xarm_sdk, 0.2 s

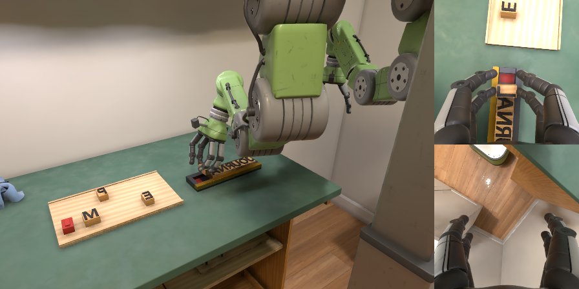R 433 -406 170, 0 1 -100, 82 57 0, 126, tips 18 -74 147, 18 74 147, -18 74 147, -18 -74 147. L 467 125 70, -1 42 -91, 100 5 1, 32, tips 18 24 147, 18 -24 146, -18 -26 147, -18 26 147. Base. Camera -263 550 552, 75 -50 -44, -55 -83 0
right.set_servo_cartesian([433.1, -405.6, 170.2, 179.8, -0.3, 124.8])
right.set_gripper_position(850)
right.move_thumb(18.4, -73.8, 146.7)
right.move_index(18.4, 73.7, 146.7)
right.move_middle(-18.4, 73.7, 146.7)
right.move_ring(-18.4, -73.7, 146.7)
left.set_servo_cartesian([466.5, 124.7, 70.4, 179.5, -24.8, 93.0])
left.set_gripper_position(217)
left.move_thumb(18.4, 24.1, 146.5)
left.move_index(18.4, -24.0, 146.3)
left.move_middle(-18.4, -25.6, 146.8)
left.move_ring(-18.4, 25.8, 146.8)
base.move(0.0, 0.0, 0.0)

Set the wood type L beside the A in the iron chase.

right.set_servo_cartesian([433.0, -405.5, 170.2, 179.8, -0.2, 124.8])
left.set_servo_cartesian([466.8, 122.2, 67.9, 180.0, -25.4, 90.7])
left.set_gripper_position(218)
left.move_thumb(18.4, 24.3, 146.5)
left.move_index(18.4, -24.4, 146.1)
left.move_middle(-18.4, -13.6, 143.8)
left.move_ring(-18.4, 14.3, 143.8)
